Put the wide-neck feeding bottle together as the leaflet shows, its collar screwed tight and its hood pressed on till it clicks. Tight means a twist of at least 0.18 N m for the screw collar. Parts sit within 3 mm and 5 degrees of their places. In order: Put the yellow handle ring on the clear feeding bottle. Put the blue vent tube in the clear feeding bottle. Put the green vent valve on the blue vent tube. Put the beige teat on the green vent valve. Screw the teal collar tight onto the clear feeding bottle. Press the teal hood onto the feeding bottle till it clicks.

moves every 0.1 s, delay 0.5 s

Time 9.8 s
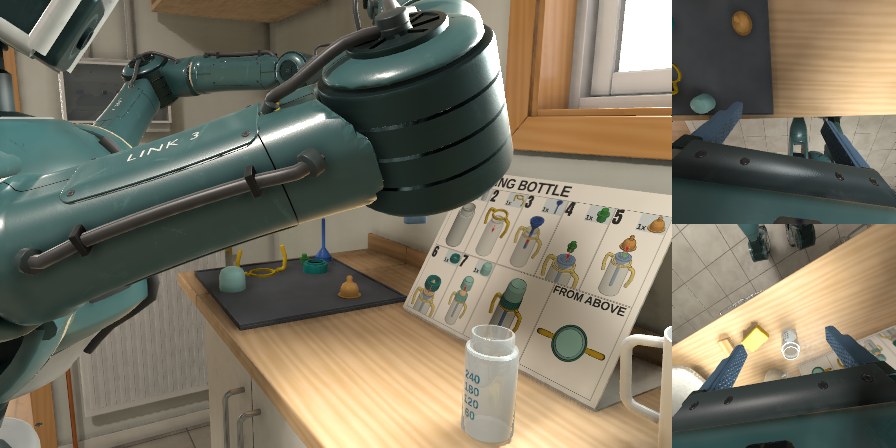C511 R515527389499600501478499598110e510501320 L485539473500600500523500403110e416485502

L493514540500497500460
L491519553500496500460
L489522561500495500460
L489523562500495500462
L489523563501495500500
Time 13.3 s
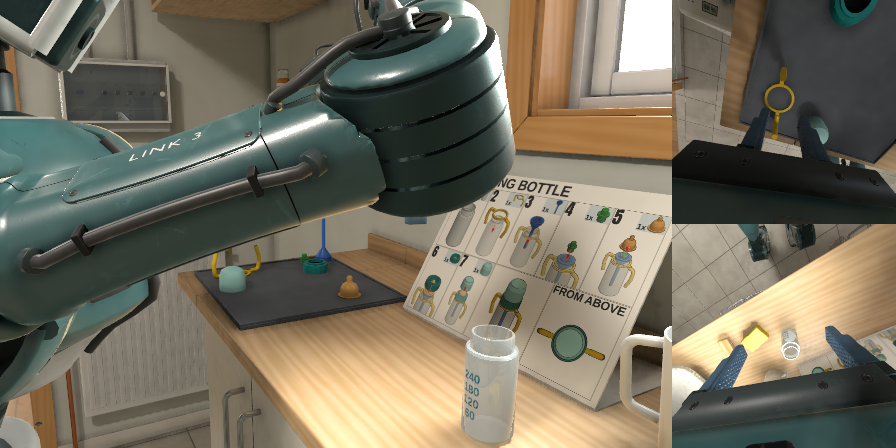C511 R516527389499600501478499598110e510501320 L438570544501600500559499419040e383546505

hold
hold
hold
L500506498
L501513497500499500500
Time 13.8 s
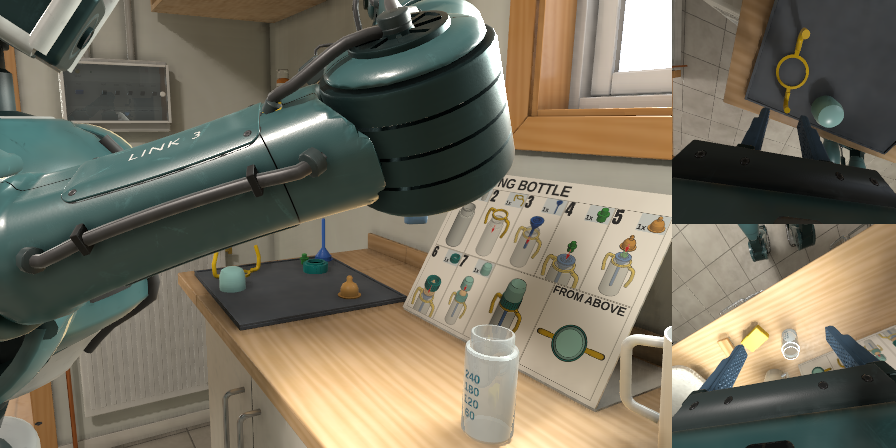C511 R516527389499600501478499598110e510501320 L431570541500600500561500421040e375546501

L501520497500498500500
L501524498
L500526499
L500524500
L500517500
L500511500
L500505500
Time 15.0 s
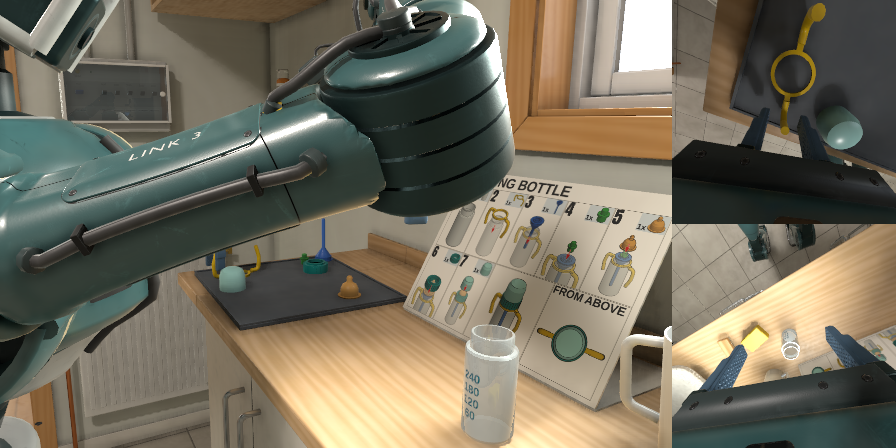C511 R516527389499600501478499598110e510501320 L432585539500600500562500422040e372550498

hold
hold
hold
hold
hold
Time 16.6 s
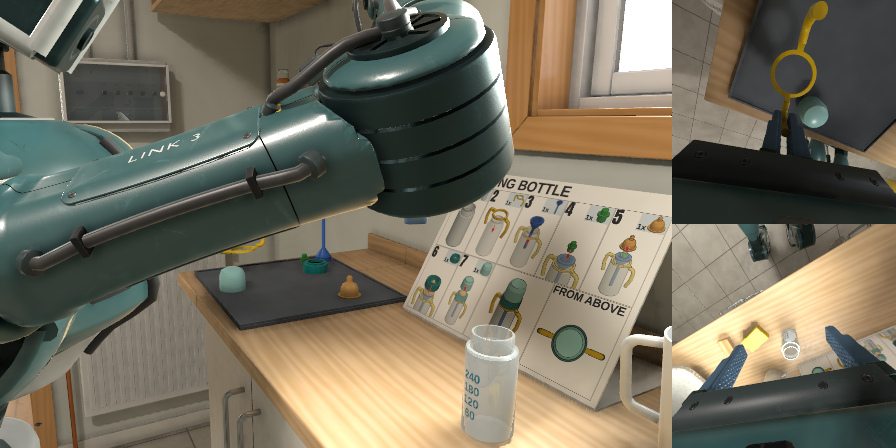C511 R516527389499600501478499598110e510501320 L440568535513599490567484428009e378547502

R499496499514518521460 L557478461471488481500
R500495500516521525463 L554477459469490485500
R500495501517522527500 L551476457467492488500
R501494501517522527500 L547474455466495492500
R501493500517522526500 L543473454465498495500e517488509
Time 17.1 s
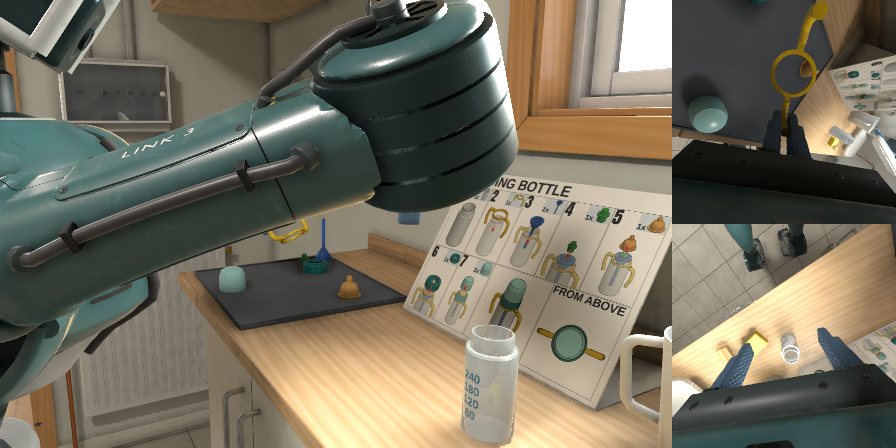C511 R515527389487599509489490599081e509500316 L472558518557573462563432464009e381548504

R502492500516521525500 L538472455467500498500e519485510
R503493500516520524500 L533472456470502499500e522488509
R503494501513517521500 L525474462476503500500e522488508
R503494500511513517500 L518478469481504501500e519485507
R503495500509511514500 L514482474485504502500e517485506
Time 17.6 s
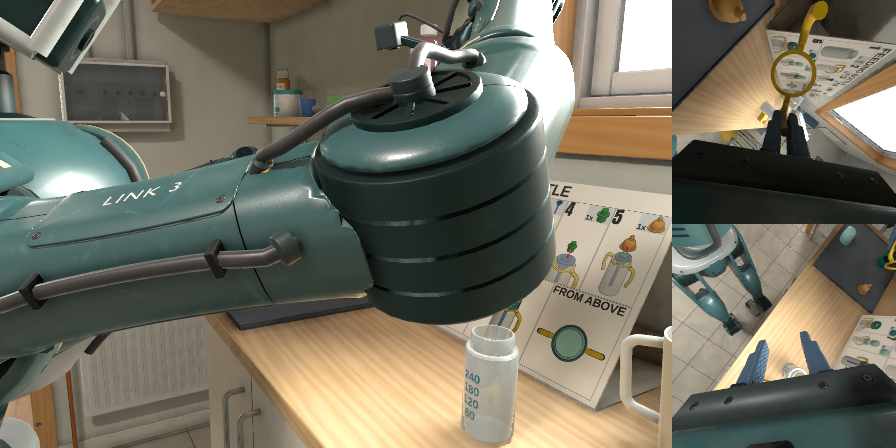C511 R516523389456577547537468587044e510512302 L498545496573532440551416518009e388546507

R503495500509511513500 L513483476485504502500e517494504
R504495500509512514500 L512480473485505503500e522515500
R504495500510514516500 L512477469484508504500e529532496
R505494499512515518500 L513473464483509505500e538538492
R507493498514516521500 L512470458482511507500e544539487
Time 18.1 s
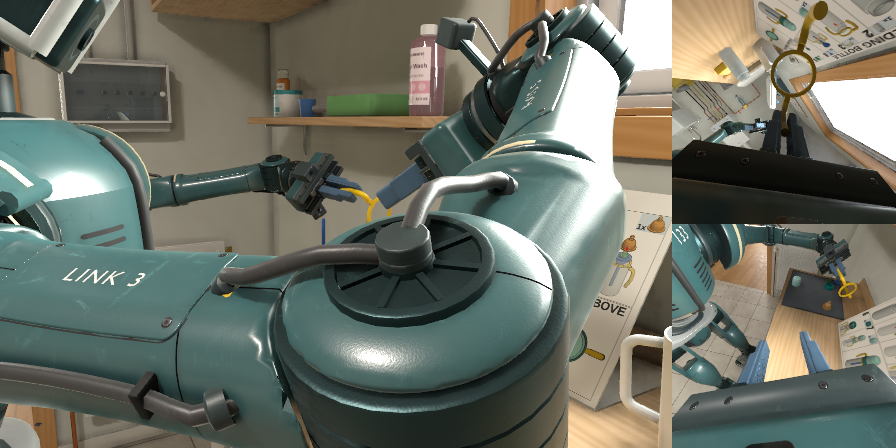C511 R518520389452546575571470564044e506523290 L510532477569505428554430547009e398538511

R508493498514517522500 L510466451481513508500e550538482
R506494498511515518500 L507465447481515510500e553530479
R504496498507510512500 L503465445483517512500e550516482
R502498499504505506500 L499466445485518513500e544501486
L496467445487519513500e544500483
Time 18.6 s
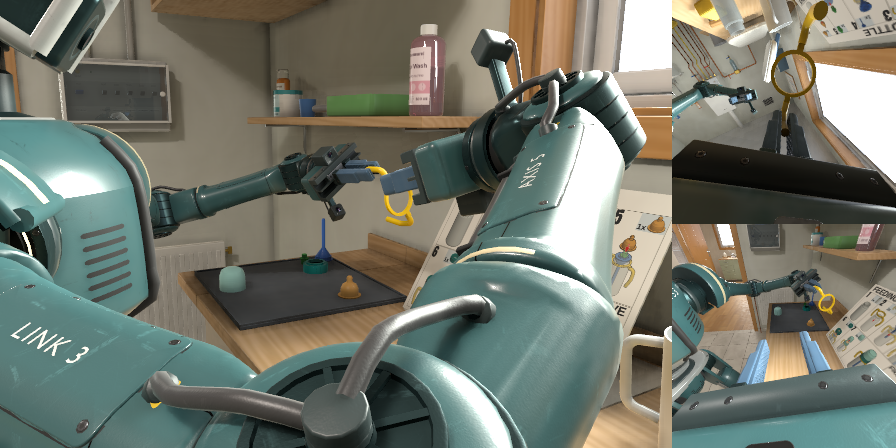C511 R521517389466513593593488535044e500532279 L518518457557486419569453556009e415552509

L494469446489519513500e544499479
L494471449490518513500
L496478462492513510500
L497486476494509506500
L499493489497504503500
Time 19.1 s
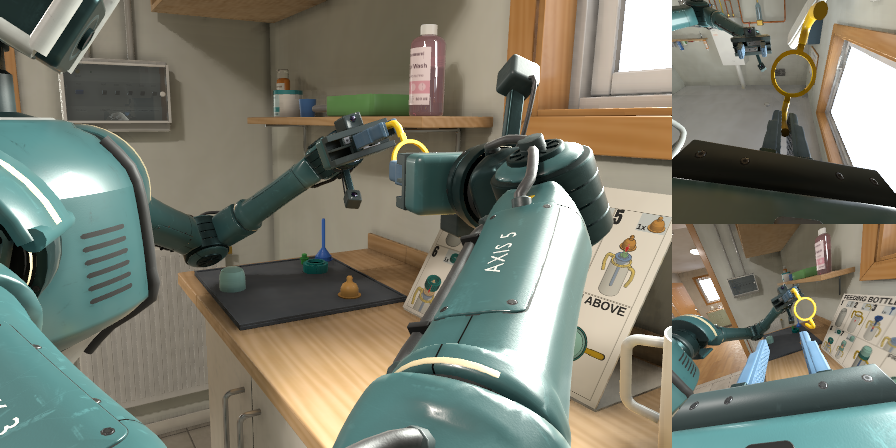C511 R522516388478500598598500522044e495536274 L519502431536473411589482542009e440560499

hold
hold
L499500501500500500500
hold
L500500500
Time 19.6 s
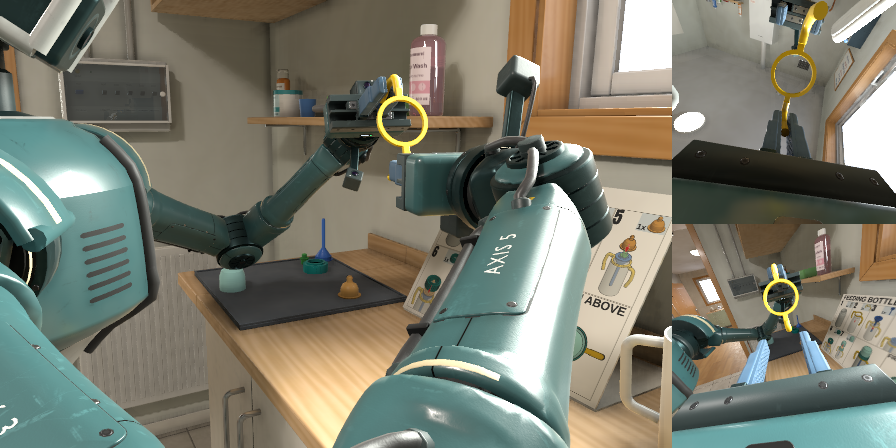C511 R522516388478500598598500522044e495536274 L517492413521466408597500522009e454558492

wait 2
R499500506
R499500512500500499500
R497500521
R497500526499501499500
R496500527
R496500523
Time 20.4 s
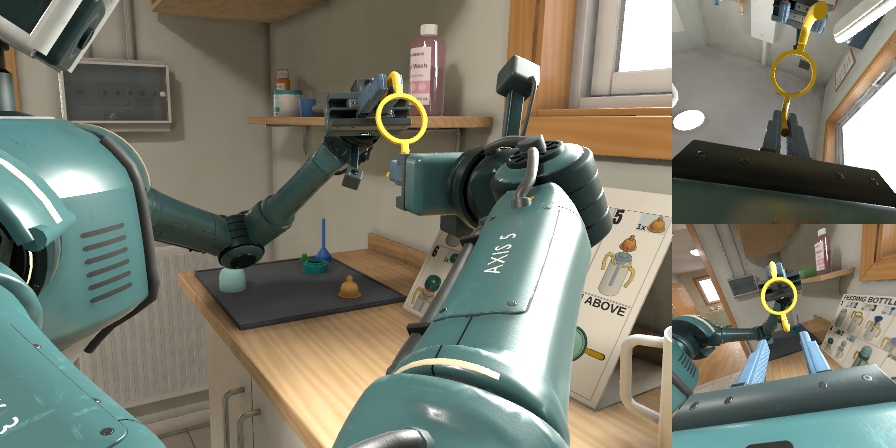C511 R522516388478500598598500522044e496536274 L517491413521466408597500522009e454558492

R497501516
R498501510
hold
hold
hold
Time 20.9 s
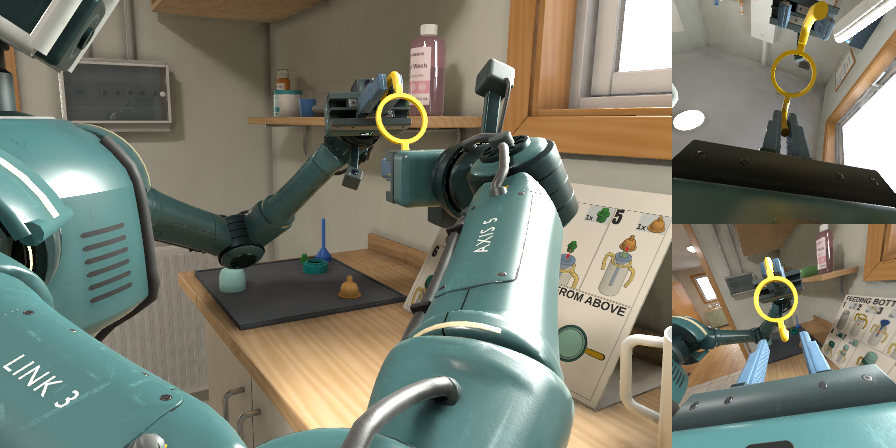C511 R521515400478501598598499522044e501535282 L517491413521466408597500523009e454558492

R500500500500500500460
R500500500500500500460
R500500500500500500460
hold
hold
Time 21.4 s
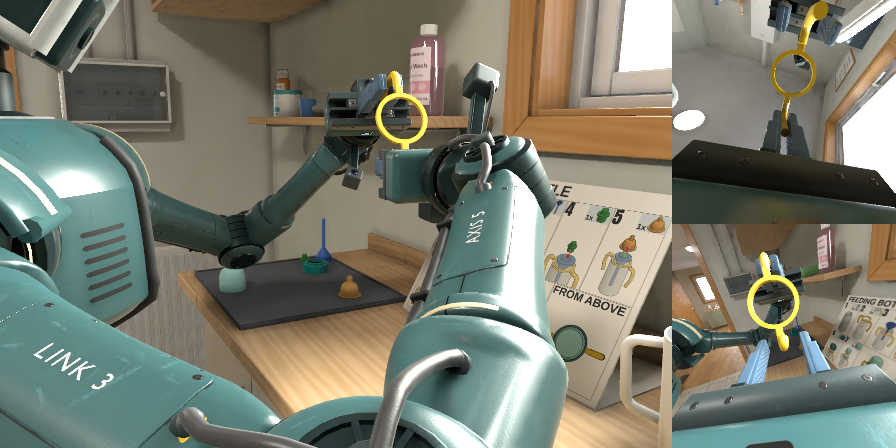C511 R520516403478501598598499522044e502535284 L517491413521466408597500522009e454558492

hold
hold
hold
hold
hold
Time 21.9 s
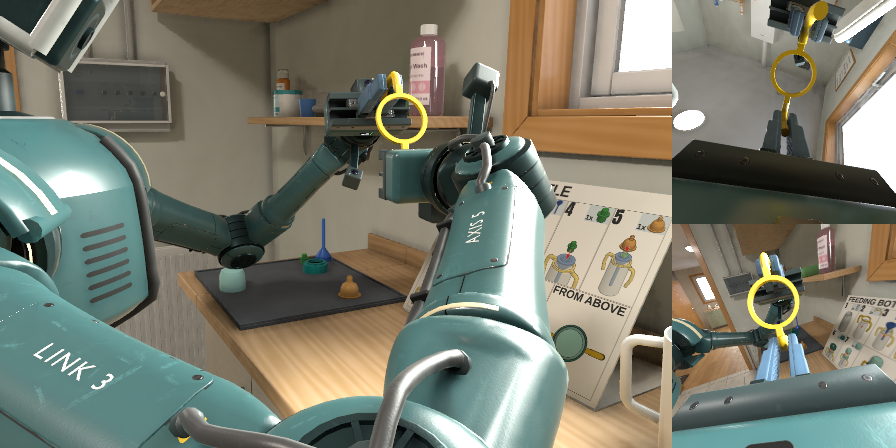C511 R520516403478501598598499522009e502535284 L517491413521466408597500523009e454558492

L500500500500500500527
hold
hold
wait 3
L499503504
L498507511
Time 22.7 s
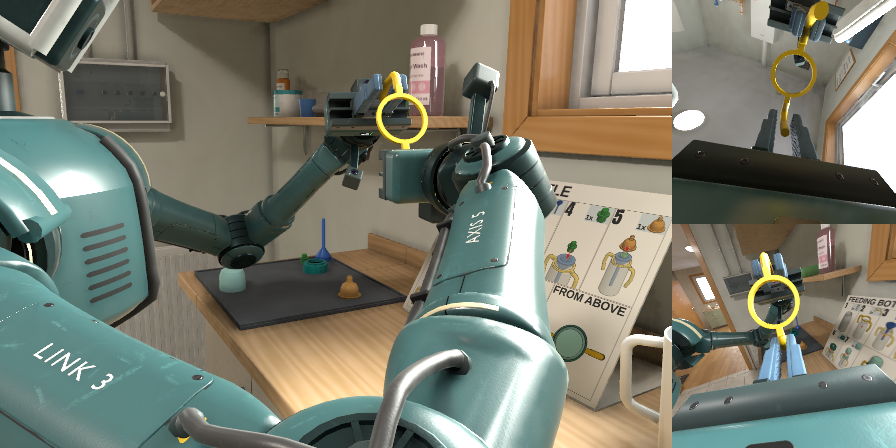C511 R520516403478501598598499522009e502535284 L517491413521466408597500523034e454558492

R501500496 L495514521e488515500
R503501489499500499500 L493521533501500500500e480519502
R511508485492498496500 L490527543507501499500
R521519485480495492500 L486529550517502497500
R530529486469493489500 L483530555525504496500
R534534486464493487500 L481530557529504496500
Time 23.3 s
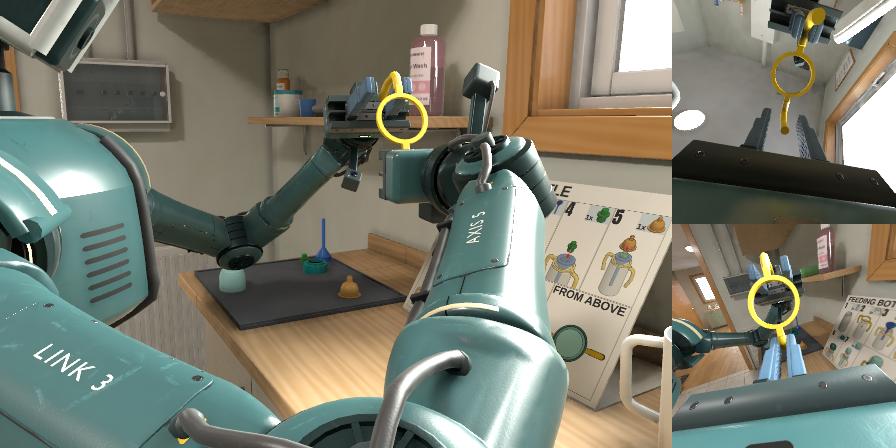C511 R520516403478501598598499522009e502535283 L516494417521466408597500522036e451561492

R536535486462493486500 L480530559531504495500
R537535485461493485500 L480531561533505495500
R537533485462492485500 L481531562533505496500e488467515
R536531484463493486500 L481530562532504496500e487469513
R530525486469494488500 L481530564532504495500e487471511
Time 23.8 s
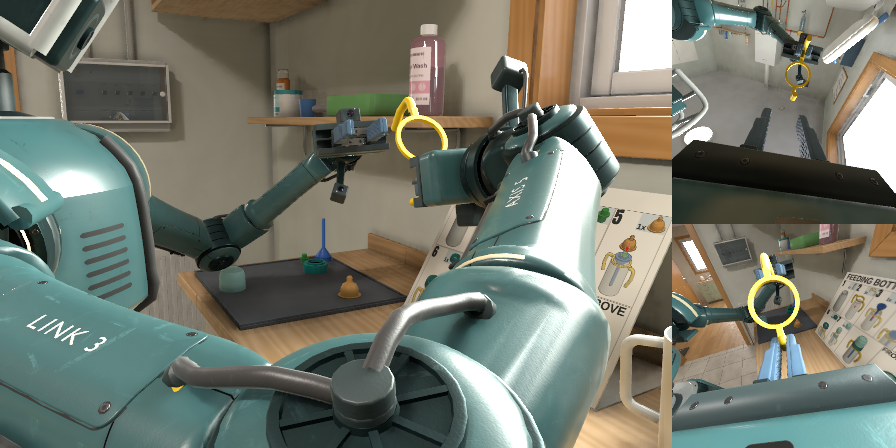C511 R529525396473534590595495530009e505524287 L509508440517489402598491518036e438556502

R521517490478496491500 L481530564533505496500e484469510
R513510494487497495500 L482529564533505496500e478464510
L482528565532504495500e474465509
Re500498502 L481528566532504495500e473471506
R500501501 L481528567532504496500e476482505
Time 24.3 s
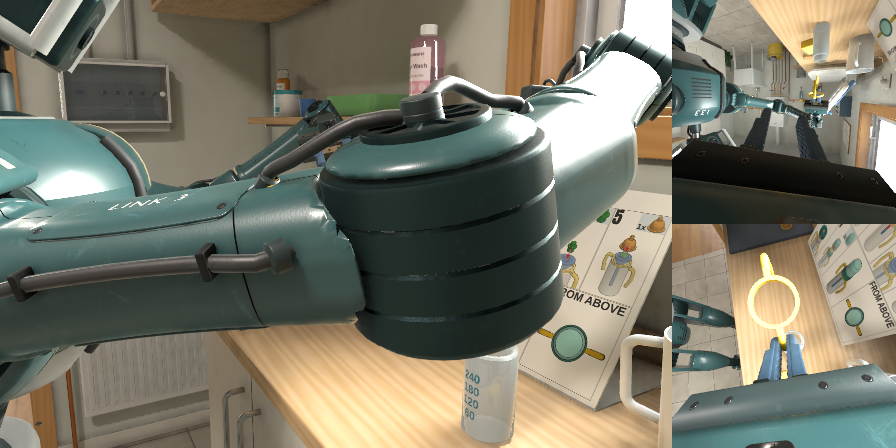C511 R548542388479587545589498546009e511509310 L499523471511542410597478502036e431541509

L482526567532504496500e478492501
R500500501500500500500 L483525567532504495500e478496501
L483525568533504495500
L484524568532504495500
L484523568533504495500
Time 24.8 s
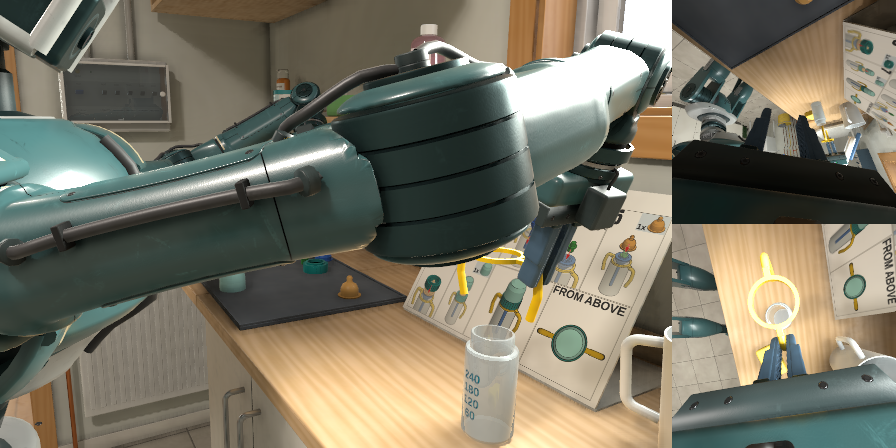C511 R552545386483594530587500549009e512506315 L489538505510584446595475479036e419526513

L485521568533504495500
L490518564530504495500
L499516561526503496500
L514512552519502497500
L532507542512502498500
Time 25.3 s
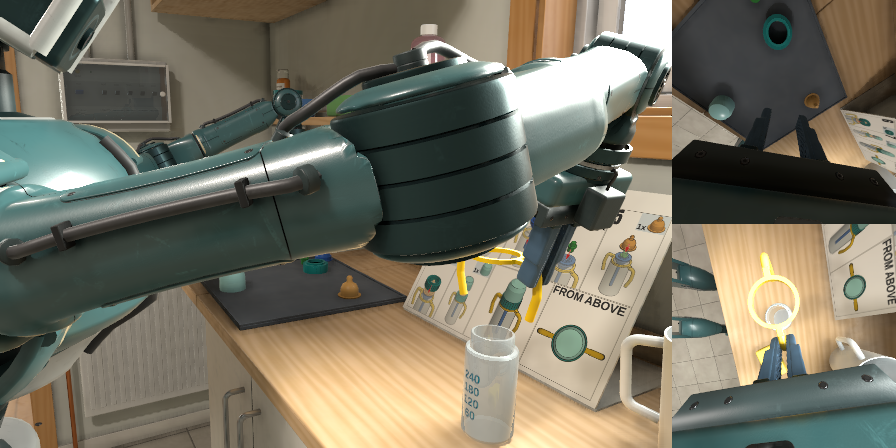C511 R552545386483594530587500549009e512507315 L479551540515599497591485461036e405525513

L538502530506501498500
L532500518
L520499509
L510500503
L504500501
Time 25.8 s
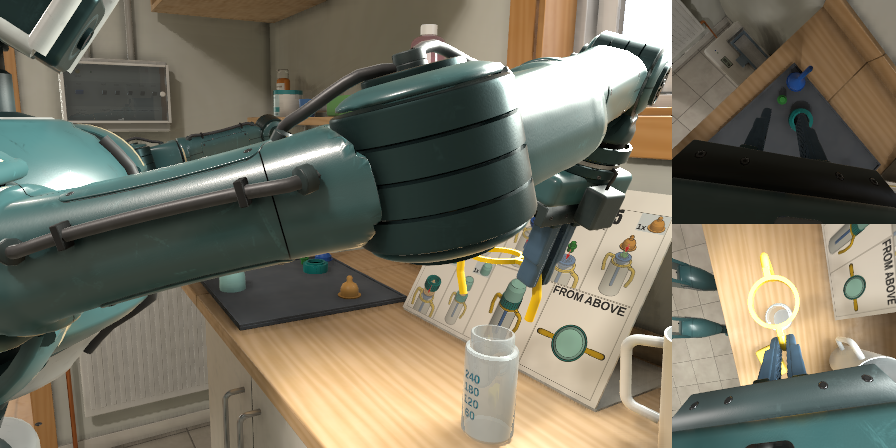C511 R552545386483594530587500549009e512507315 L479560570521590538588499452036e406526513

hold
hold
hold
R499505497
R498511495
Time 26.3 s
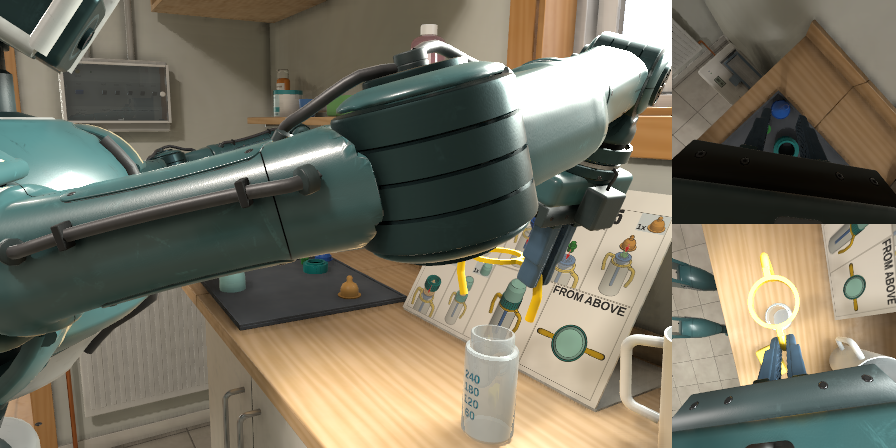C511 R552545386483594530587500549009e512507315 L490560577522589541587500452036e417528513

R498522493
R498530493500500499500
R499534495
R500531498
R500524500
R500515500 L500500500
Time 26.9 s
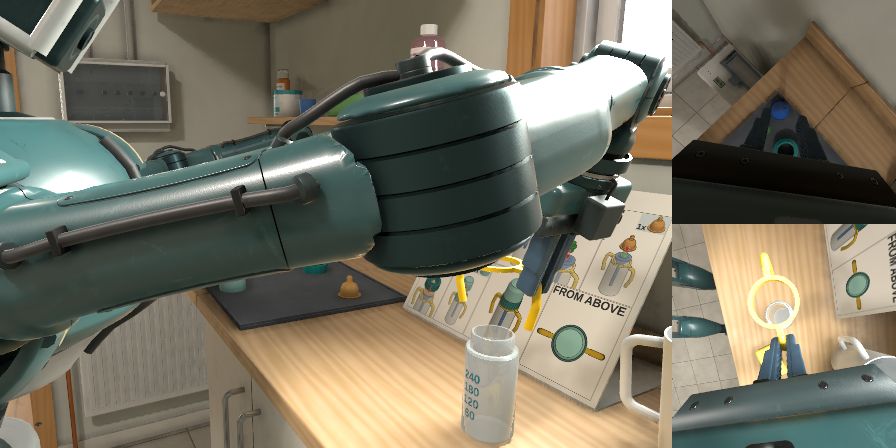C511 R552550384483594530587500549009e512509312 L490560577523588541587500452036e417528513

R500507500
hold
hold
hold
hold
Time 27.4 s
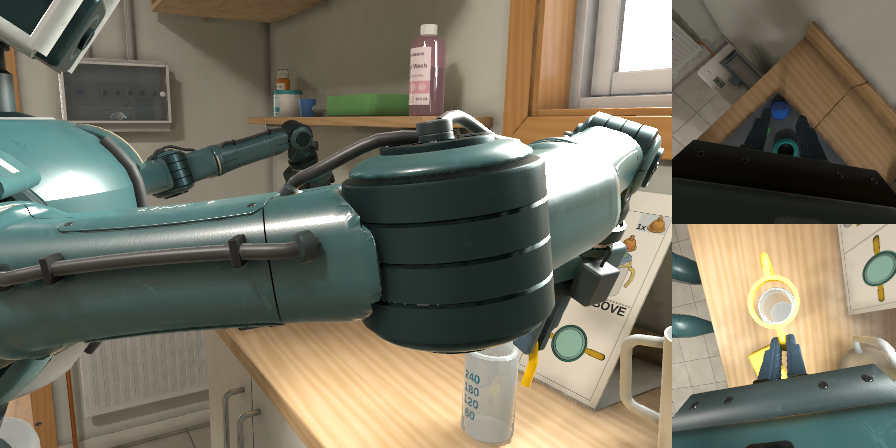C511 R551564383484594530587499549009e512515309 L490560577523588541587500452036e417528513

R500501500
R500503499
R500505499
R501505499
R500506500
R500506501
R500506500
R500505500
